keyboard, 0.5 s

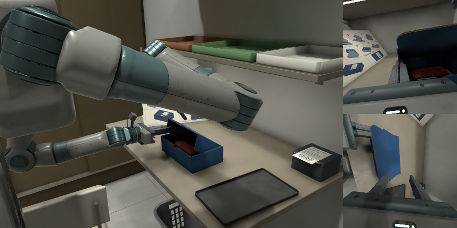R 61 345 950, 45 85 28, 82 -52 26, 70. L -18 484 1103, 85 12 52, 52 0 -85, 3. Base. Camera 581, -2 35 94, 100 5 0

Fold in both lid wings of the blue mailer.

R> a27 f18 w28 k6 q7 j2 L> w1 z2
